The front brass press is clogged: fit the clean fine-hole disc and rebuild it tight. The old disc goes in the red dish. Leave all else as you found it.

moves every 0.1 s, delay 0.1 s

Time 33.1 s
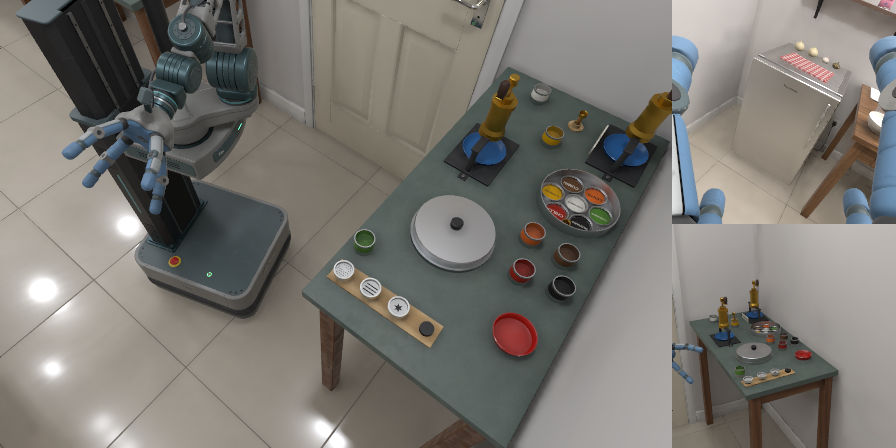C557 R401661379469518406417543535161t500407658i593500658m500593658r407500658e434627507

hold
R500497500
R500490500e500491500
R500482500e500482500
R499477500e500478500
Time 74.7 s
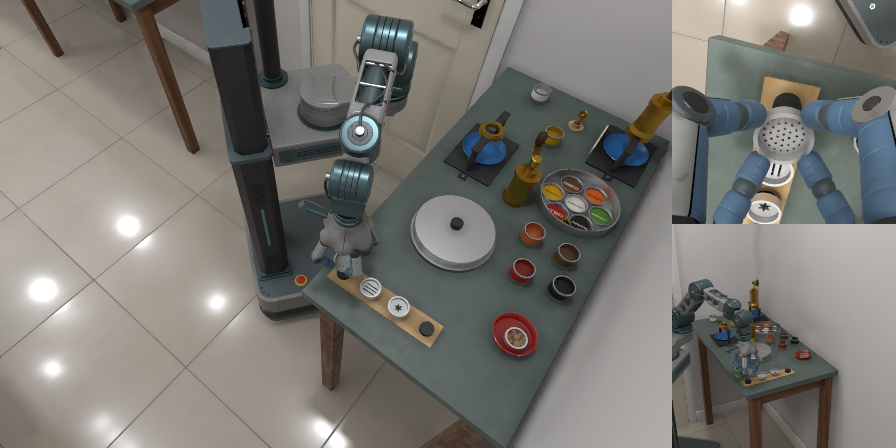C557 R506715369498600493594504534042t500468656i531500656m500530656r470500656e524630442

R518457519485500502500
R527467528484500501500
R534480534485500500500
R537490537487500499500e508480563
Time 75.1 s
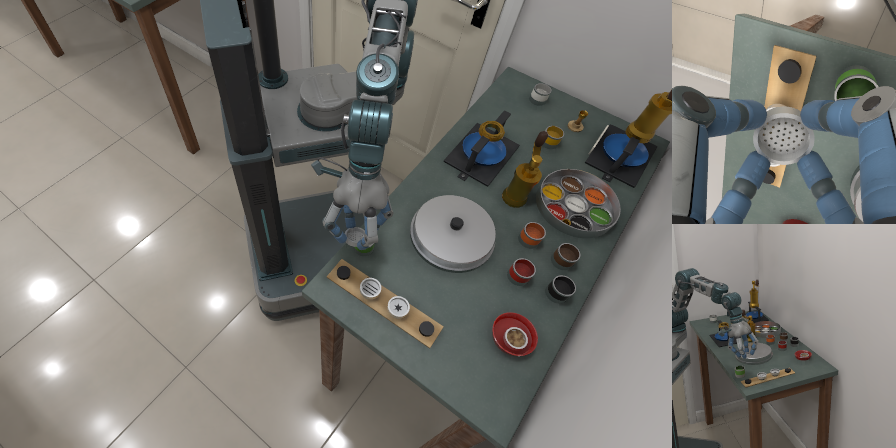C557 R514697376496595471594514531042t500468656i531500656m500530656r470500656e528620465

R538497538490499497500e507483555
R538500537493499496500e504488548
R538500537497499495500
R538500538500499494500
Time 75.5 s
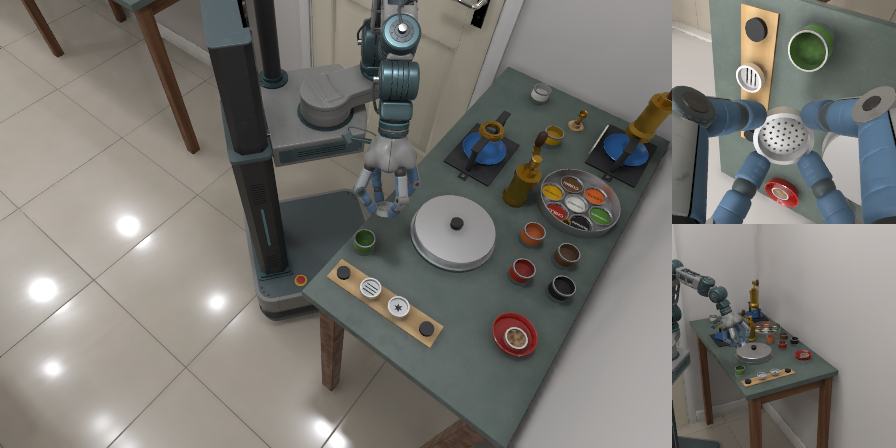C557 R530694392499589455594516530042t500468656i531500656m500530656r470500656e531613490

R538501537502498494500
R538500537502498494500
R538500537503498494500
R538500537503498494500
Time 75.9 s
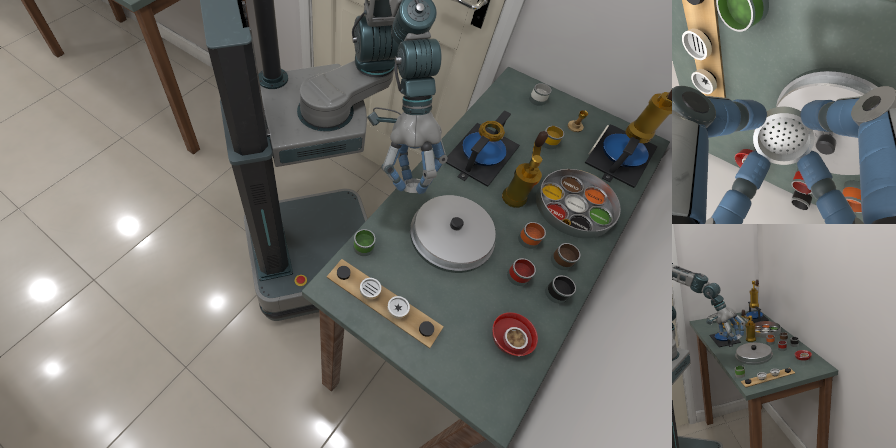C557 R547694408508589455595507532042t500468656i531500656m500530656r470500656e529611504

R538500536503498494500
R538500536503498493500
R538500537505498494500
R539499536507498496500
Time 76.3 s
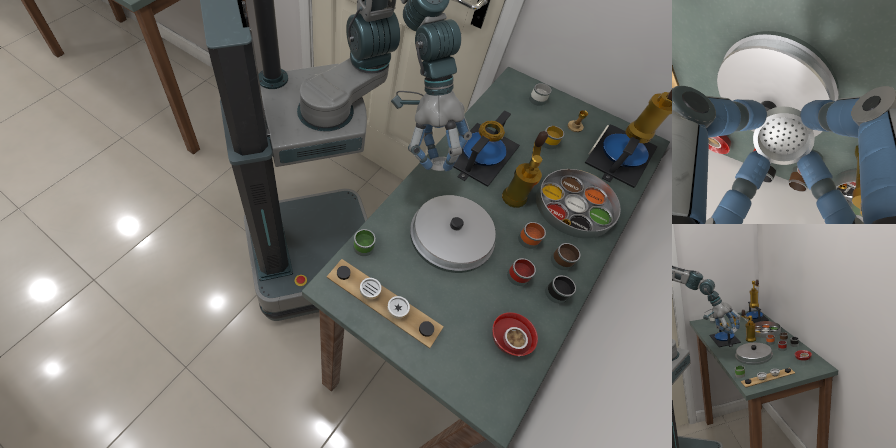C557 R564694425518589459594497534042t500468656i531500656m500530656r470500656e525611513

R539499535510498498500
R539500535513499501500
R539500536515499504500
R540500535515499506500
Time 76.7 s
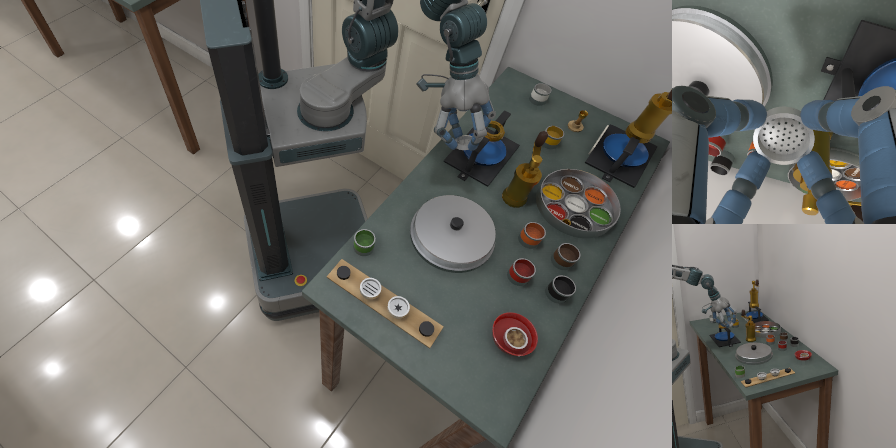C557 R580694441520594472593490535042t500468656i531500656m500530656r470500656e525611514

R538500533514499508500
R535500531512499508500
R531503527509499507500
R527507523507500507500
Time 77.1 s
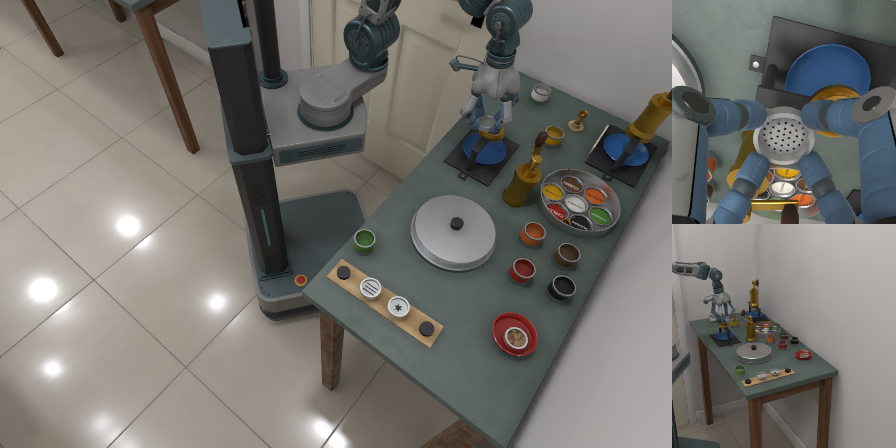C557 R596694456510599491594494534042t500468656i531500656m500530656r470500656e536612506

R519514516506500505500
R512520510504500503500
R505520504502500502500
R502516501
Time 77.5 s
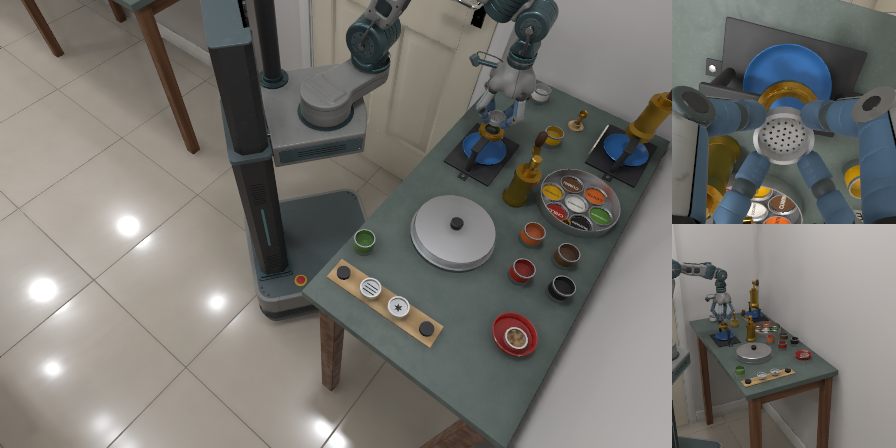C557 R605700464501600499594499533042t500468656i531500656m500530656r470500656e545615502

R501509499
hold
Rt500507498i486499495r514499494
hold
